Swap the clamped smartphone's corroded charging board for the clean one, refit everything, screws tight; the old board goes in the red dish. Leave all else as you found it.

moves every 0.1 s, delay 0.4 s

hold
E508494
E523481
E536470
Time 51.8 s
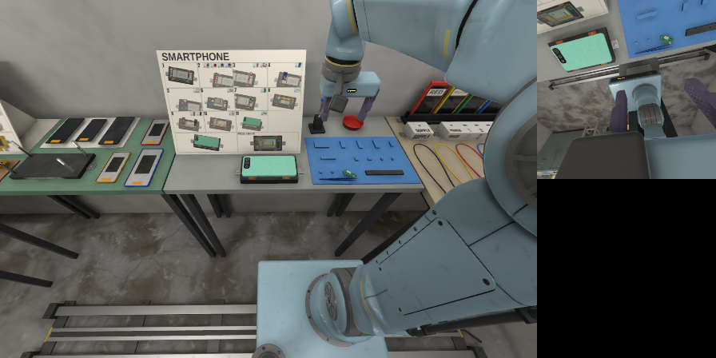C553 R534571347499600500600501500072e546515266 E499553

E534471
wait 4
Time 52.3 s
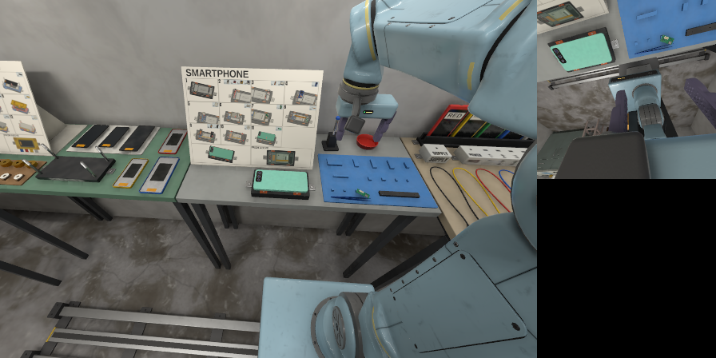C547 R547573341499600500599501489072e549517259 E506548

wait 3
R499500500
R498500500 B500499500
R497500501 B500497500
R496500501 B500495500
R495500501 B500494500
R493500501 B500493500
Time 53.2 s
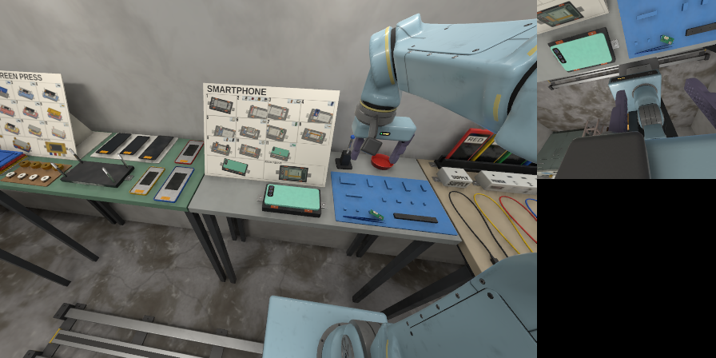C545 R550574339499600500599501486072e550518257 E508546

R492500501 B500492500
R491500501 B500490500
R490500502 B500489500
R488500502 B500488500
R487500502 B500487500
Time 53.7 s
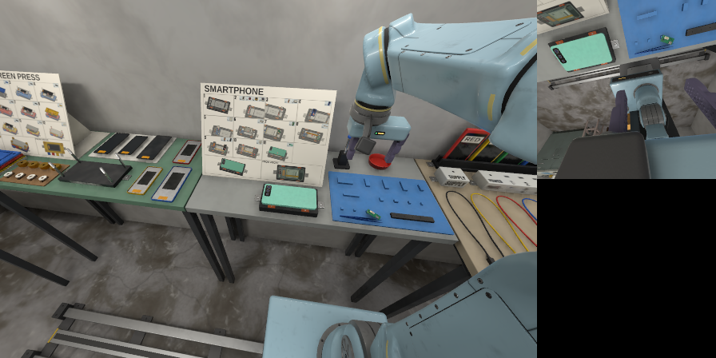C545 R548574339499600500599501486072e550518258 E508546

R487500502 B500486500
R486500502 B500486500
R485500502 B500485500
R485500502 B500485500
R485500502 B500484500
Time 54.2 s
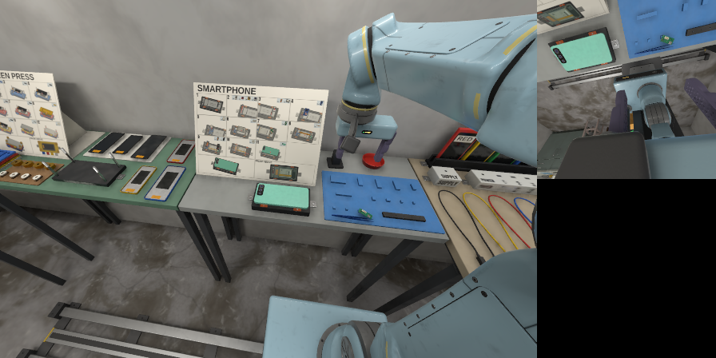C545 R542573340499600500599501486072e550518259 E508546

R483500502 B500484500
R484500503 B500483500
R485500503 B500483500
R484501502 B500483500
R484500502 B500484500
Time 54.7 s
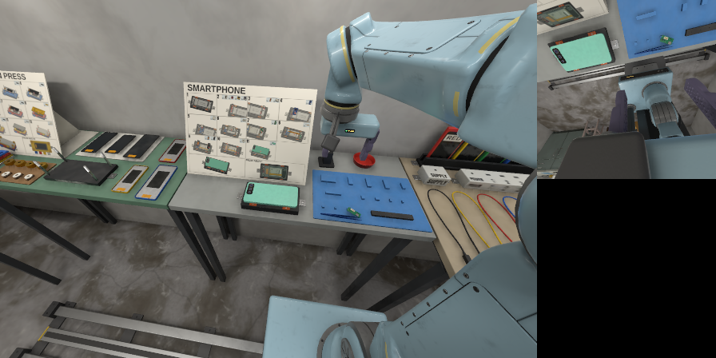C545 R534574341499600500599501486072e549518261 E508546

R484500503 B500484500
R486500503 B500485500
R485500502 B500485500
R486500502 B500486500
R487500502 B500487500
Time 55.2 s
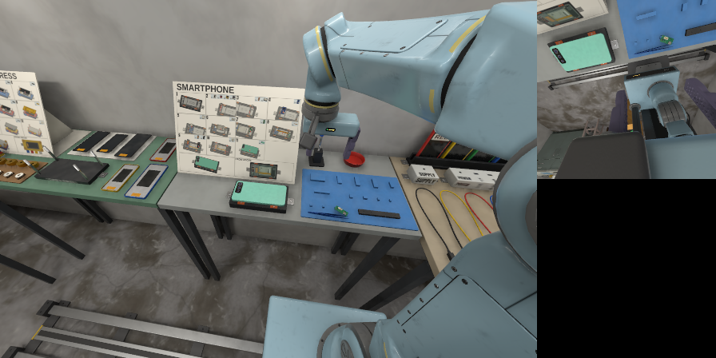C545 R524573343499600500599501486072e549518265 E508546

R488500502 B500488500
R488500501 B500488500
R491500501 B500490500
R492500501 B500491500
R493500501 B500492500
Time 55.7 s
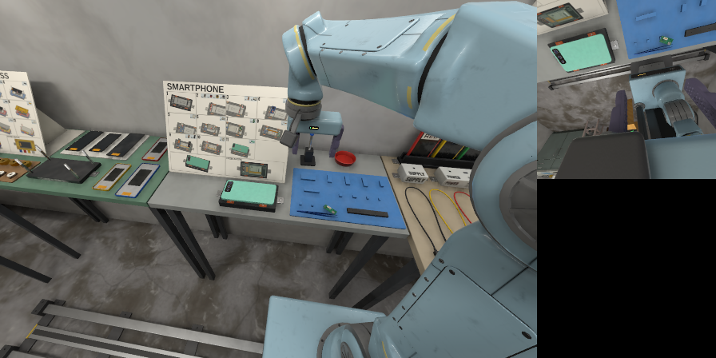C545 R516574344499600500599501486072e547519269 E508546

R494500501 B500493500
R495500501 B500495500
R496501501 B500497500
R498500500
B500499500
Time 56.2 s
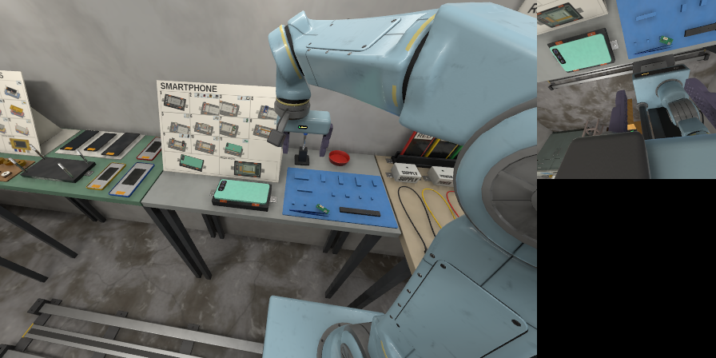C545 R512573344499600500599501486072e546519270 E508546

hold
R500500500
hold
hold
hold
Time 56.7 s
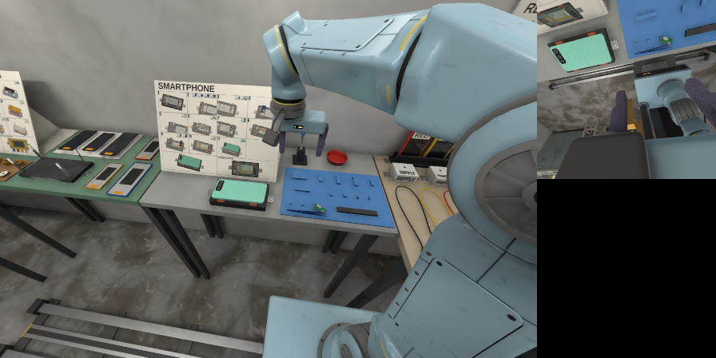C545 R510574345499600500599501486072e546519271 E508546

R500502500
R500509500e500509500
R500517500e500518500
R500523500e500522500
R500526500e500521500
R500524500e500520500
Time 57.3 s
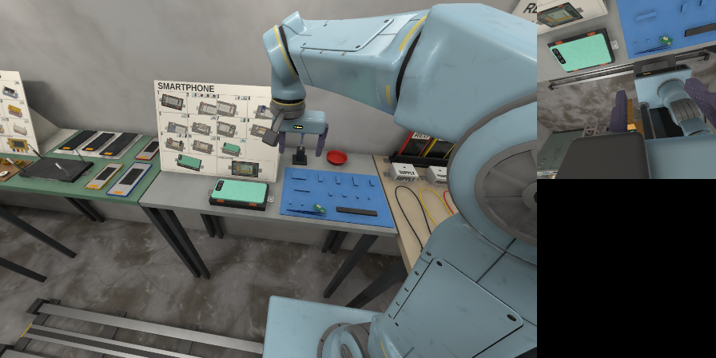C545 R510574345499600500599501486072e546519271 E508546

R500521500e500520500
R500519500e500520500
R500518500e500520500
R500513500e500520500
R500506500e500513499
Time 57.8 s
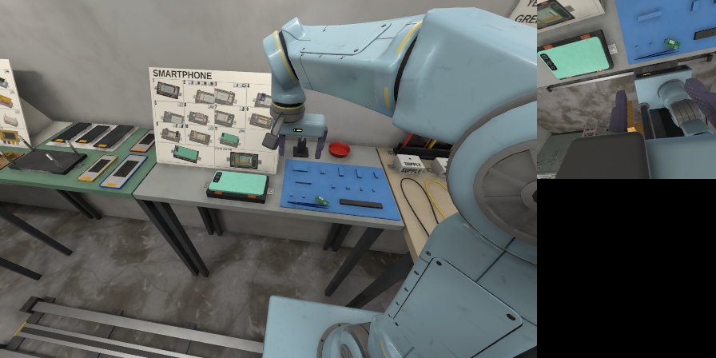C545 R510575345499600500599501486072e546519271 E508546

R500501500
hold
hold
hold
R496502500500495500500
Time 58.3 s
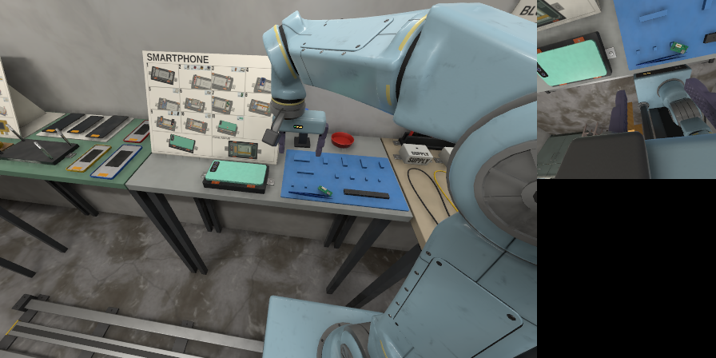C545 R510573345499600500599501486072e546519271 E508546

R492504501499489501500
R486507502499482502500
R482509502499476502500
R479510502498472502500
R478511503498469502500
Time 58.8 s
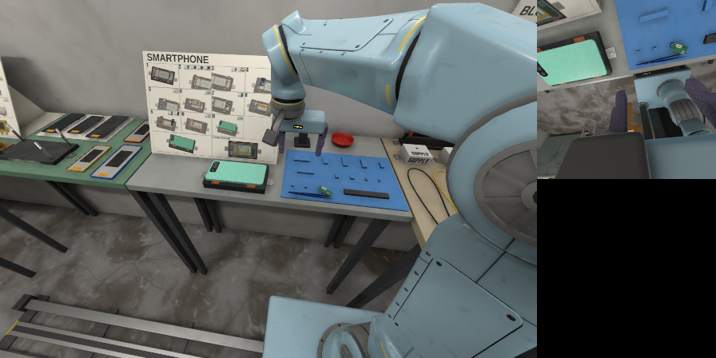C545 R509574345499600500600501491072e545519272 E508546

R477511503498468502500
R477511502498469503500
R477512502498469503500
R477511502499470503500
R477510503499469503500
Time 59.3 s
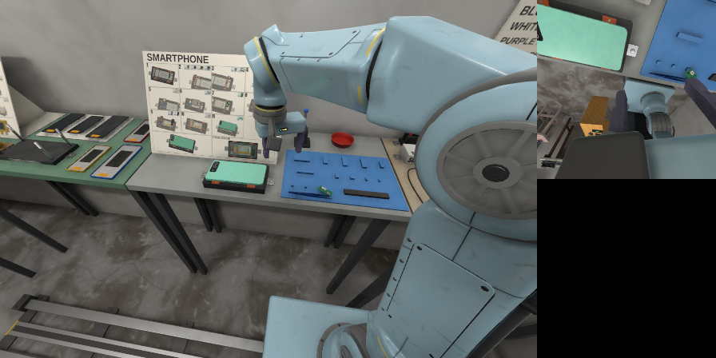C545 R500579346497600496594505535072e543521279 E508546

R478511503498469502500
R479511502498471502500
R481510502498474502500
R485507502499480502500
R490505501499486501500
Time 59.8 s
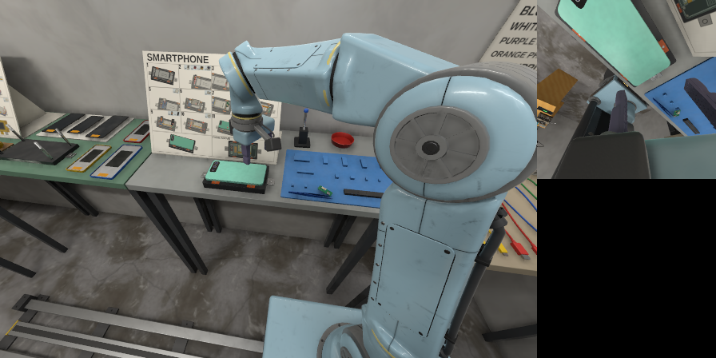C545 R486585348496599490552511585072e539526292 E508546

R495502500500493501500
hold
hold
R500506499500500500500
R500513498
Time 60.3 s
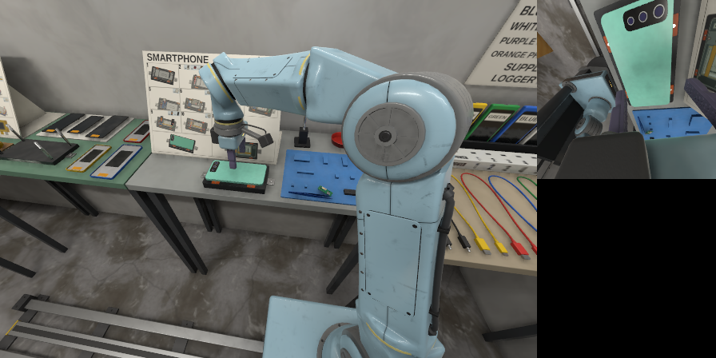C545 R478589348498599486516514598072e536529298 E508546

R499518498500499500500
R499518499
R499515499
R500511499
R500505497
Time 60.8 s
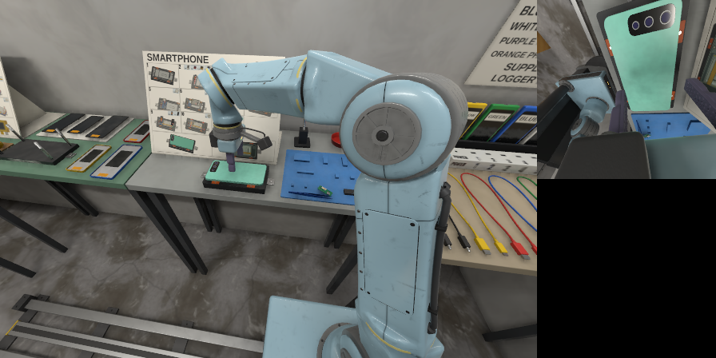C545 R477592348498599486515514598072e536529299 E508546

R499501494
R499501492
R499501492
R499501491
R499499492
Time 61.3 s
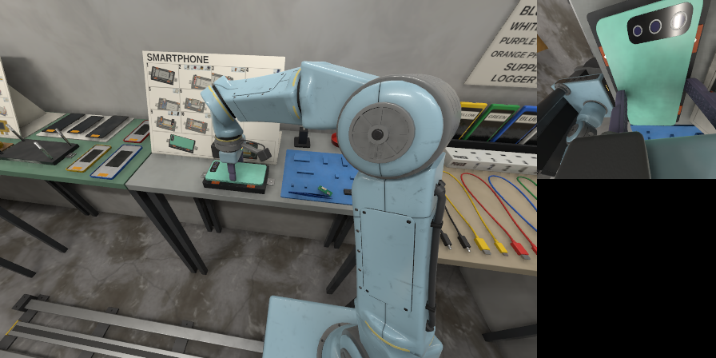C545 R477599347498599487514513598072e536529299 E508546

R498494492
R498489492
R499490493
R500496497
hold
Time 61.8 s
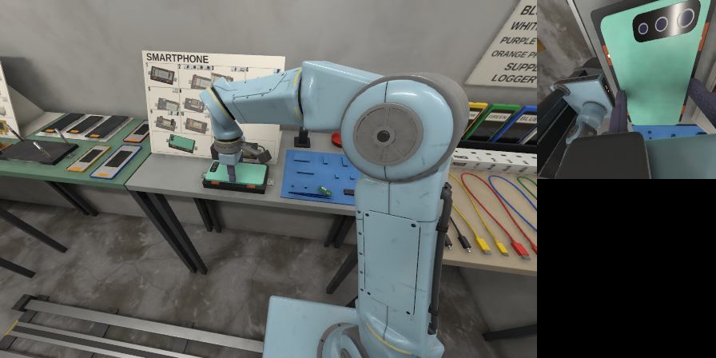C545 R477599346498599488514512598072e536529298 E508546

hold
R499500496
R498501492
R498501490
R499500492
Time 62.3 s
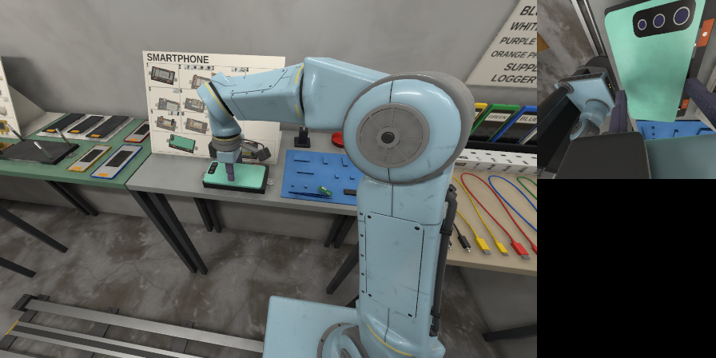C545 R477596344498599486514514598072e536528297 E508546

R500492496
R500483501502500500500
R502482501510500498500
R504486498520500497500
R505492495527500496500
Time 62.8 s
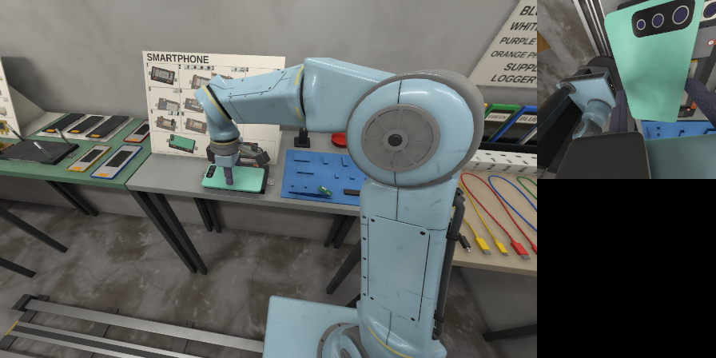C545 R476596341498599486514514598072e536527295 E508546

R506498494530500496460
R506501492531499496460
R507501491532499495460
R508502491531500495460
R509502491529500496500
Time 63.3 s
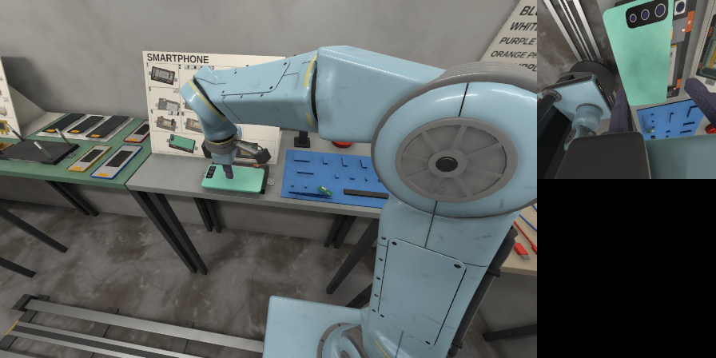C545 R478589340502599513515487598072e538522282 E508546

R510503490529500496500
R511503490528500496500
R508502492523500497500
R505501494516500498500
R502501497508500499500
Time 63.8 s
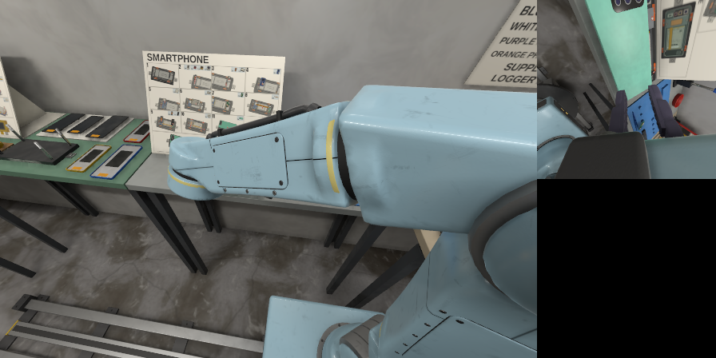C545 R482590335510576565511434575022e541519263 E508546

R501500499503500500500
R501500500
hold
hold
hold
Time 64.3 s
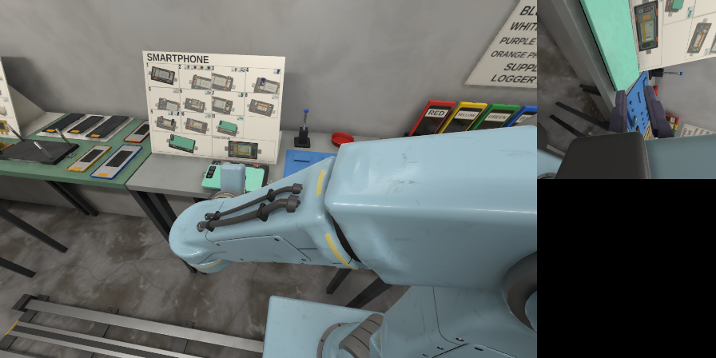C545 R486590331513547587507412546022e540518261 E508546

R497504502505500499500
R494508503511500498500
R490512503517499497500
R487514503521499497500
R484516504523499497500
R485515504524499497500
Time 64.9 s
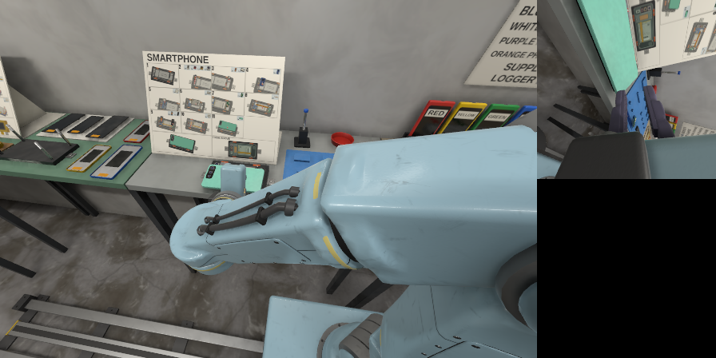C545 R485591332513544589507410543022e539519263 E508546

R486516505523500497500
R488515506521500497500
R493510510513500498500
R499504515505500499500e487508503
R503499516
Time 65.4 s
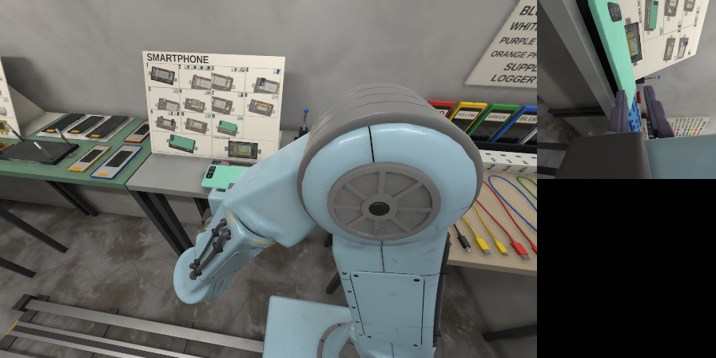C545 R478599334513502599500400502022e511530284 E508546

R502497512500500500478
R501498507500500500500
R500499502
hold
hold
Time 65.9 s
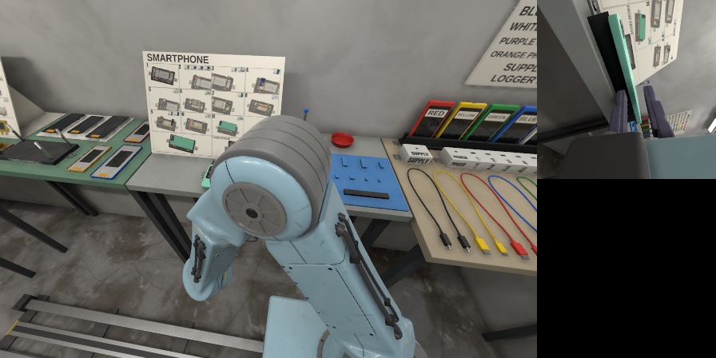C545 R476602340513486598498401486022e503535287 E508546

hold
hold
hold
R498492497497500500500
R495484494495500501500
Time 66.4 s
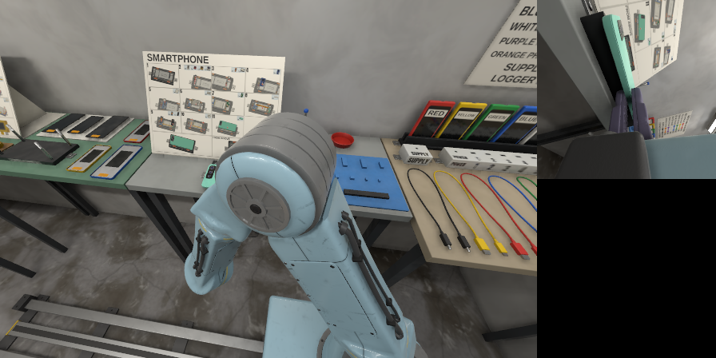C545 R476602342513486598498401486007e504535287 E508546

R492482489492501502500
R490487487490502501500
R494492491493501501500
hold
R499500500499500500500
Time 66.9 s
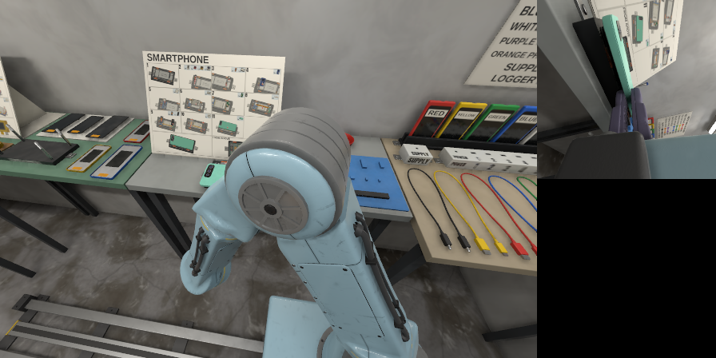C545 R475598340513489599498401489006e507533285 E508546

hold
hold
B500501500
B500508500
B500520500
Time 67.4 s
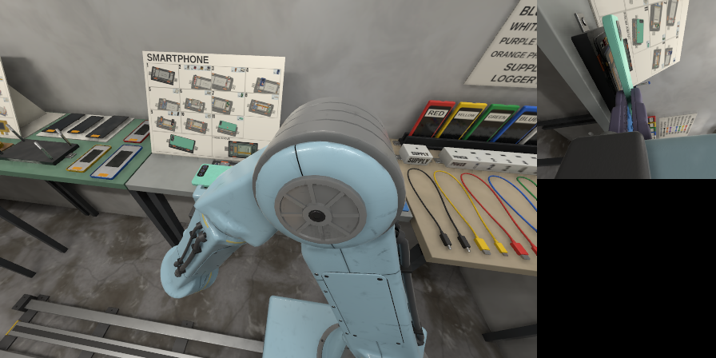C545 R472595337515500599500400500006e513529281 E508546

B500535500
R500500500 B500546500
B500553500
B500556500
B500554500
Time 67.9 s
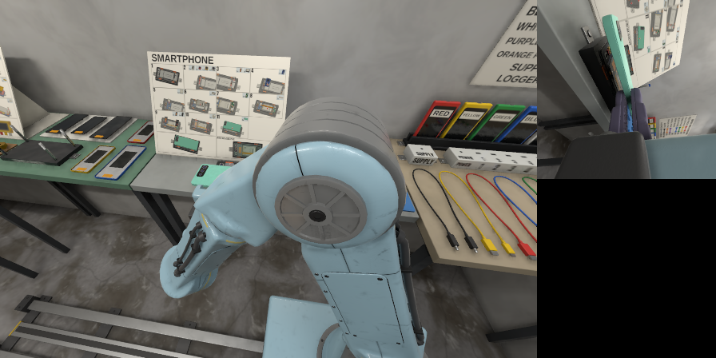C545 R472595337515500599500400500006e514529281 E508546

B500549500
B500539500
B500526500
B500512500
hold
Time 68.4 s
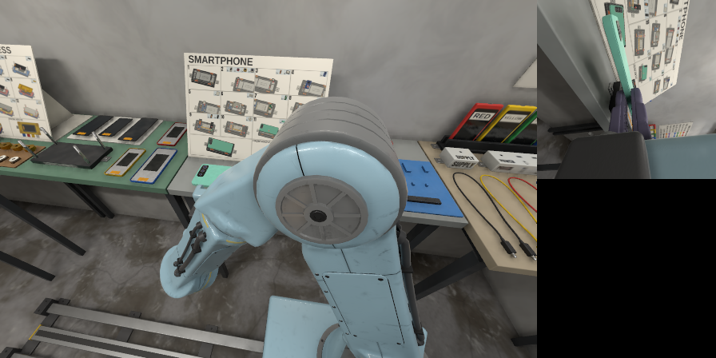C545 R473595337515500599500400500006e513529281 E508546

hold
hold
hold
hold
R492504499501500500500
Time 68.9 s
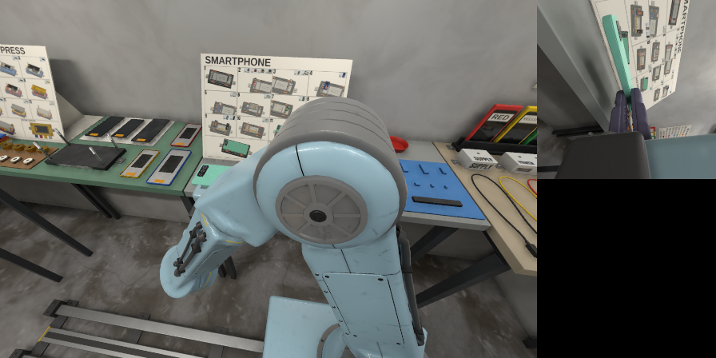C545 R473594337515500599500400500006e512529281 E508546

R484510498
R480520498502499500500
R482526499502499501500
R488525499
R496517499501500500514
R499508500
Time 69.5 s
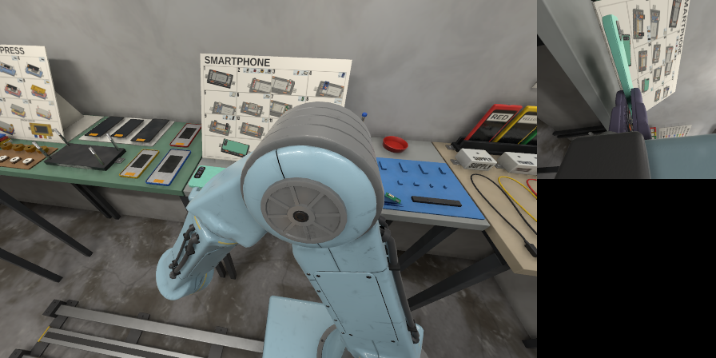C545 R468598336515499599500400499006e506533283 E508546

R500503500
hold
R500500500
hold
hold
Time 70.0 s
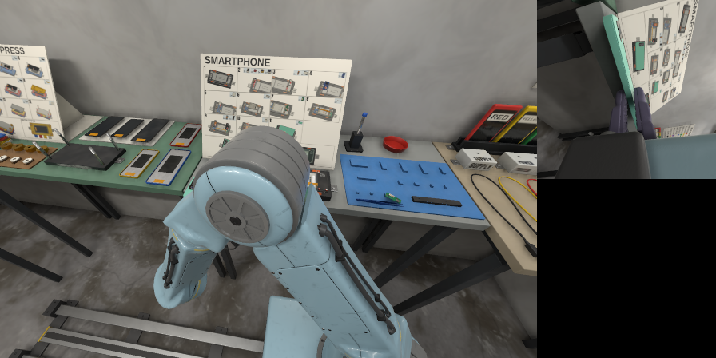C545 R464607336514496599500400496015e498538286 E508546

R500501491
R501500482498500501500
R510489482489501506500
R520477489480503511500
R525471495477504513500
R524471499476504513500
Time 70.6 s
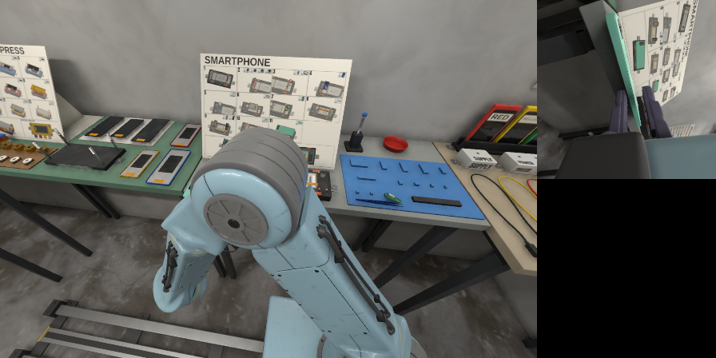C545 R464607332514498599501400498021e498538284 E508546

R526473501477504513500
R527478501479506513500
R529481502480507513500
R532483504481509513500
R537486505481512513500
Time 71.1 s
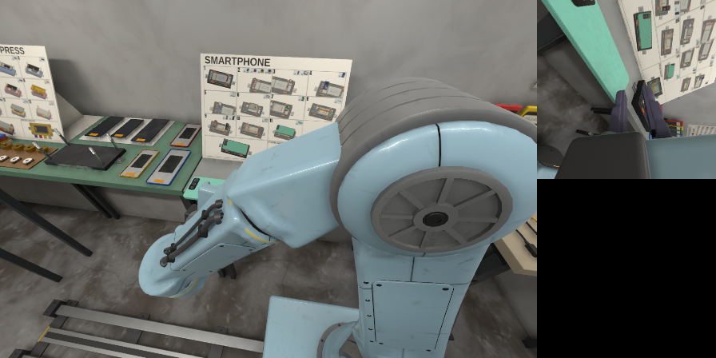C545 R475594329516536592522408533021e524524277 E508546

R542488507481515514500
R548489508480518515500
R553491510478520516500e513500488
R556491511478521516500
R555490511479521515510
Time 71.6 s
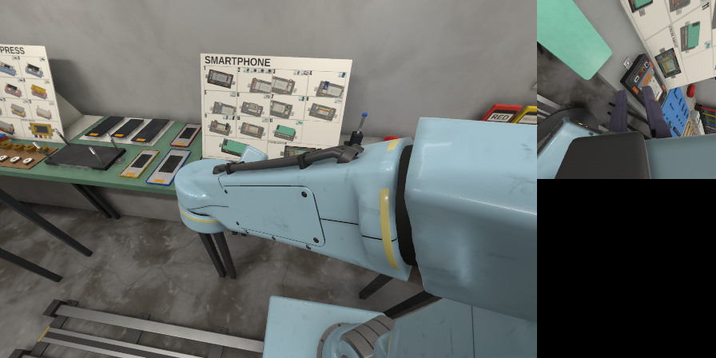C545 R493585331517570569551434555021e545518254 E508546

R556489514481522514500
R555489518483522512500
R554488521486522510500
R554487524489522508500
R554487526491523505500
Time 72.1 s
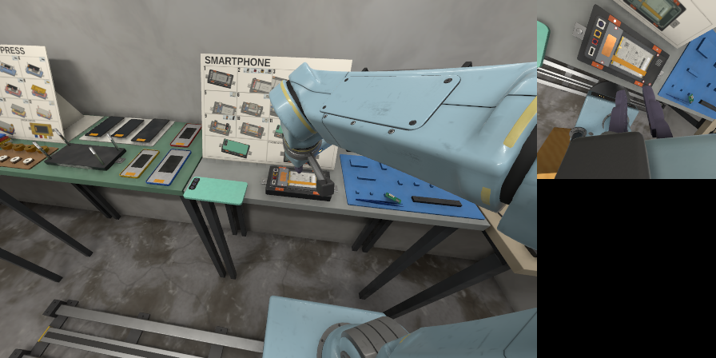C545 R526579338509596527587479544029e551518249 E508546

R551488530493522503500
R547490537495520502500
R542493544496517501500
R531497550497512501500
R522501556498507501500
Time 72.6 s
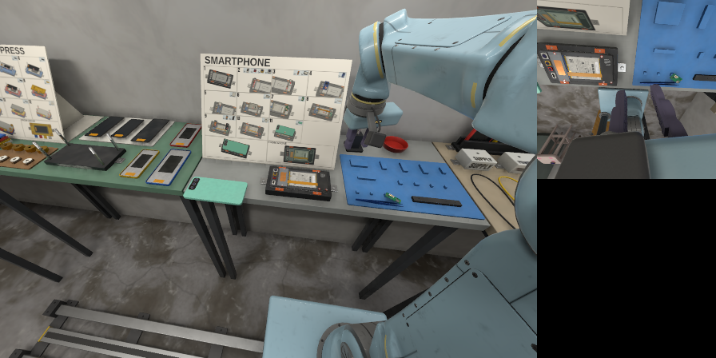C545 R552572350502600507599498510031e551518263 E508546

R512504558499503500500
R506506553
R502505541
R501504527
R499501513
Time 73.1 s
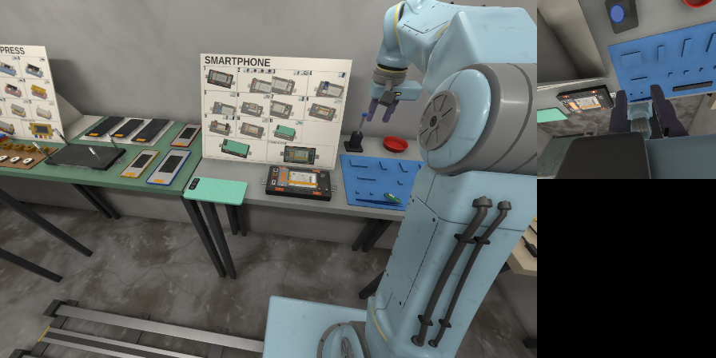C545 R571570379500600500599500486031e555529300 E508546

hold
hold
hold
R500507502501500500500
R501515504502500499500
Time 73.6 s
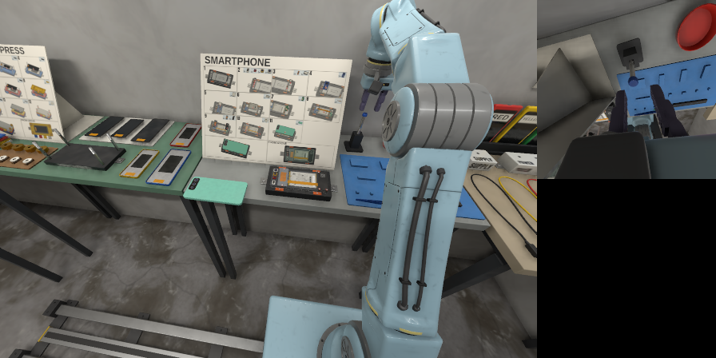C545 R572571392500600500599500486031e557537313 E508546

R502525503
R501532501501500500487
R502533501
R502528500
R502521500
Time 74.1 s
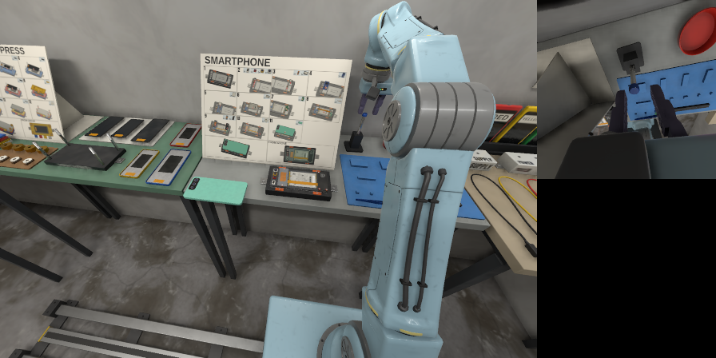C545 R572576393501600502599499486031e557536313 E508546

R501512500
R502505500500500499475
R503502499
hold
R501502500
